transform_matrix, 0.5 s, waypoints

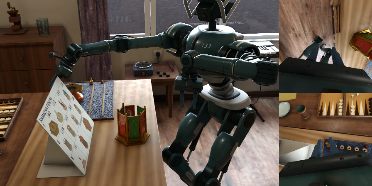R 725 -388 189, 62 -13 -77, -20 -98 0, 24. L 338 192 197, 0 0 -100, 60 -80 0, 40. Base. Camera 1233 1194 880, -49 -76 -42, -83 56 -3
right matrix: 0.758 -0.201 0.620 0.725 -0.154 -0.980 -0.129 -0.388 0.633 0.002 -0.774 0.189; gripper: 0.024
left matrix: 0.801 0.599 -0.001 0.338 0.599 -0.801 0.001 0.192 0.000 -0.001 -1.000 0.197; gripper: 0.040
base: 0.000 0.000 0.000

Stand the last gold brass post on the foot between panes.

right matrix: 0.755 -0.201 0.625 0.728 -0.151 -0.980 -0.132 -0.386 0.638 0.005 -0.770 0.167
left matrix: 0.801 0.599 -0.001 0.338 0.599 -0.801 0.000 0.192 -0.001 -0.001 -1.000 0.197
